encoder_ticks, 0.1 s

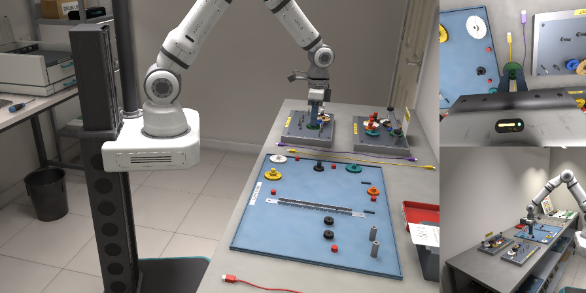R joints -2 30 109 0 42 21, 561 13 123, -1 0 -100, 33 94 -1, 13. Torso joints 552. Base. Camera 174 -1234 615, 5 91 -42, 100 -5 0
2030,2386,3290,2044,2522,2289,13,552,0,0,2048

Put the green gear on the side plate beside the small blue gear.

1977,2424,3221,2049,2552,2339,0,552,0,0,2048
